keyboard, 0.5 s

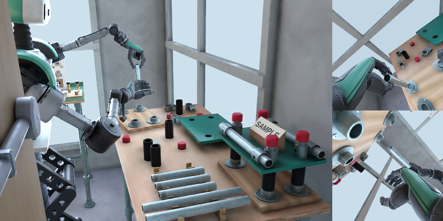R -86 383 1461, 92 -4 38, -38 6 92, 44, tips 15 17 124, 21 76 125, 4 76 126, -12 77 122, -27 79 109. L -164 298 1664, 0 100 0, -95 0 -31, 18, tips 15 -29 124, 24 -63 126, 6 -62 125, -10 -43 56, -22 -42 51. Base. Camera 566, -1 32 95, 100 3 0

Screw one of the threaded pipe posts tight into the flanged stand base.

L> d1 f17 s1 k1 x15
